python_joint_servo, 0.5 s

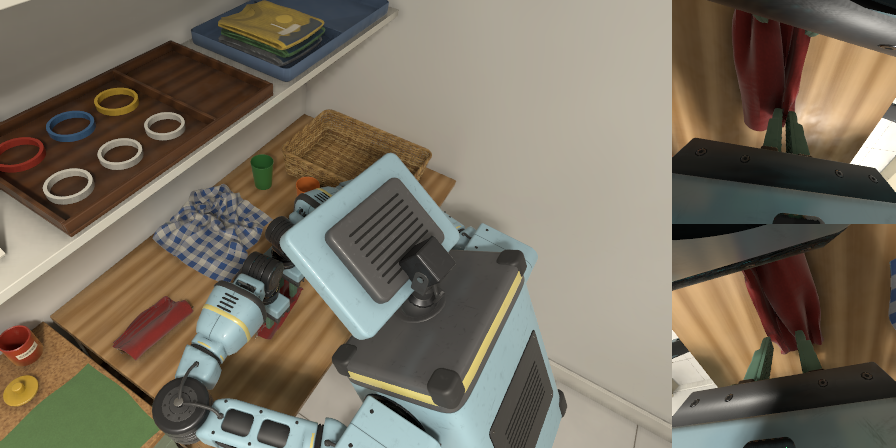R joints 125 18 -85 98 92 -95 -9, 485 -26 859, -1 0 -100, 100 0 -1, 32. L joints 122 26 -84 108 91 -96 -8, 465 77 850, -1 0 -100, -100 0 1, 7. Torso joints 300. Base. Camera 54 502 1867, 33 -58 -74, -82 -56 7
right.servo_j([2.173, 0.306, -1.485, 1.713, 1.604, -1.656, -0.158])
right.gripper.move(0.032)
left.servo_j([2.130, 0.462, -1.460, 1.885, 1.586, -1.677, -0.145])
left.gripper.move(0.007)
torso.move(0.300)
base.move(0.000, 0.000, 0.000)

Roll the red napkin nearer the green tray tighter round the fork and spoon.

right.servo_j([2.140, 0.304, -1.516, 1.662, 1.564, -1.621, -0.210])
